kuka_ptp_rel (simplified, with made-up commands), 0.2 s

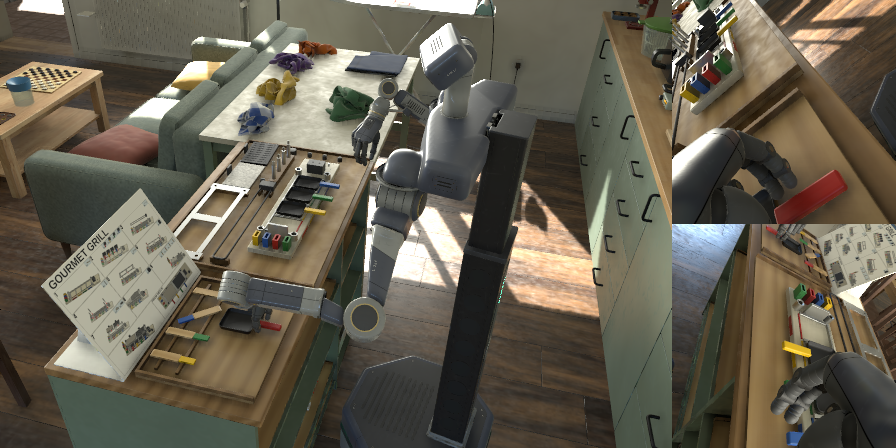R joints 84 58 -66 103 96 -101 -59, 364 -312 161, 0 0 -100, 26 97 0, 31, tips 14 24 124, 23 69 126, 6 70 125, -10 40 66, -21 39 59. L joints 89 54 -77 79 89 -96 -92, 366 401 33, 1 0 -100, -18 98 0, 32, tips 15 -23 125, 24 -71 125, 6 -70 126, -10 -40 66, -21 -39 59. Torso joints 608. Base. Camera -255 1375 1154, 32 -75 -58, -91 -41 3

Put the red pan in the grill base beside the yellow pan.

R: GRIP(30.9)
L: PTP_REL {A1 -0.34, A2 -0.06, A3 -0.01, A4 -0.65, A5 -0.06, A6 0.03, A7 -0.13}
L: GRIP(20.1)
L: SET_thumb({thumb_x 1.0, thumb_y -10.5, thumb_z -3.0})
L: SET_index({index_x -1.0, index_y 3.3, index_z -1.0})
L: SET_middle({middle_x 0.0, middle_y 3.9, middle_z -2.0})
L: SET_ring({ring_x 0.0, ring_y -1.0, ring_z -1.9})
L: SET_little({little_x -0.3, little_y 0.0, little_z -1.0})
